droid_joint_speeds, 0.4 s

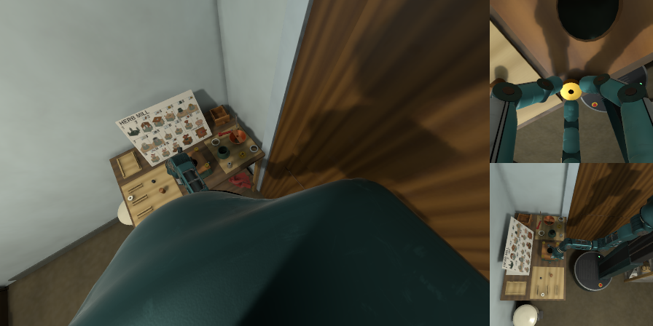R joints -2 13 86 18 -63 151, 518 49 913, 1 0 -100, -88 -47 -1, 24, tips 0 -20 152, 17 10 152, -18 10 152. Torso joints 828. Base. Camera 82 -34 1702, 38 -25 -89, -55 -84 0

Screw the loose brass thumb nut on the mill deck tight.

[0.19, 0.35, -0.52, 0.81, -0.99, -2.02, 0.77, 0.000, -0.011, 0.004, 0.011, 0.004, 0.004, -0.011, 0.004, 0.000, 0.000, 0.000, 0.000, 0.000]
